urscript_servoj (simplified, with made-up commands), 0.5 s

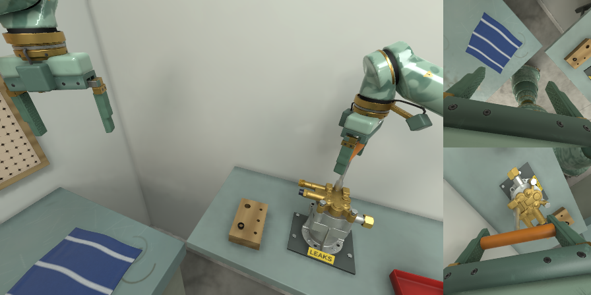R joints 100 54 -78 84 -138 132 125, 521 -360 1119, 0 1 -100, -59 81 0, 104. L joints 133 33 -110 77 162 -122 83, 516 221 1239, 0 0 -100, 0 -100 0, 110. Torso joints 353. Base. Camera 150 -10 1410, 84 -9 -54, -11 -99 0
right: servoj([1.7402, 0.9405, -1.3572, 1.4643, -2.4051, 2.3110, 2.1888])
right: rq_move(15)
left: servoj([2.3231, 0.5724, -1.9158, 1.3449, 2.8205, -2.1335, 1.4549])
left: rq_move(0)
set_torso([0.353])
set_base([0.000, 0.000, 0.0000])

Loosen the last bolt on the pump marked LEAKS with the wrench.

right: servoj([1.8599, 0.9471, -1.5369, 1.4632, -2.2549, 2.1969, 1.1361])
right: rq_move(39)
